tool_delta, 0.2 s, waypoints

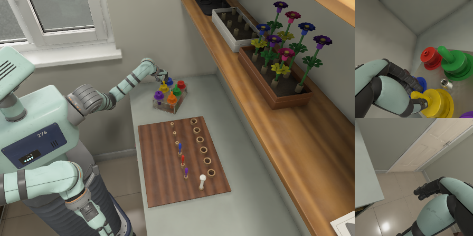R -210 733 241, 0 100 0, 66 0 -75, 81, tips 13 -10 103, 18 89 104, 3 90 105. L -77 958 1173, 3 100 6, -68 6 -73, 12, tips 13 -27 104, 18 -51 105, 3 -53 105. Base. Camera 1096, 1 74 67, 100 -1 0

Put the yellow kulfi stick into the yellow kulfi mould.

R500500500500500500500 L499494480496501500513t500506500i500493500m500495500 B500500500
